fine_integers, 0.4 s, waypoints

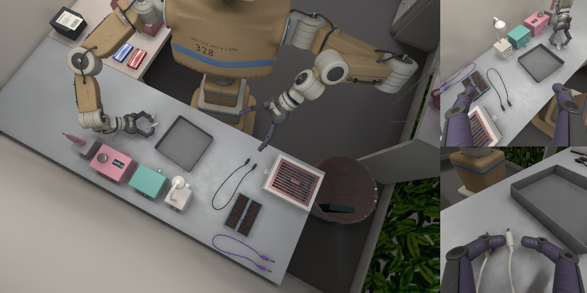R 328 -278 24, -34 69 -64, 90 44 0, 22, tips 0 -20 130, 0 19 130. L 372 155 310, 43 -53 -73, -83 -55 -9, 126, tips 0 75 146, 0 -74 147. Base. Camera 656 79 1087, -25 -3 -97, -18 98 2
32815,-27767,2419,-12386,-19821,-5782,2231,0,-2004,13015,0,1887,13045,37177,15456,30953,23477,-13216,9827,12610,0,7457,14601,0,-7410,14652,0,0,0

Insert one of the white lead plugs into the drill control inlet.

33472,-26997,848,-12407,-19825,-5804,2207,0,-1999,13024,0,1927,13061,37171,15371,30969,23481,-13220,9826,12610,0,7458,14600,0,-7410,14652,1,-18,7
